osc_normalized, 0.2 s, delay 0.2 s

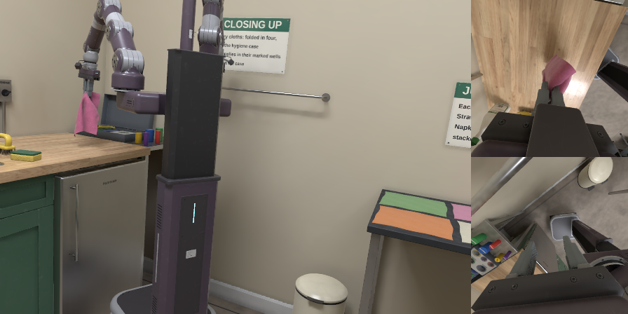R 210 -325 1263, 0 -1 -100, -100 -7 1, 54. L 528 207 1173, 7 4 -100, -88 -46 -8, 9. Base. Camera -1436 775 1270, 78 -60 -18, -60 -80 9

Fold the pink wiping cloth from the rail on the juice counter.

[0.147, 0.181, -0.039, 0.016, -0.024, 0.059, -0.14, -0.064, 0.005, -0.029, -0.007, 0.008, -0.001, 0.91, 0.000, 0.000, 0.000]
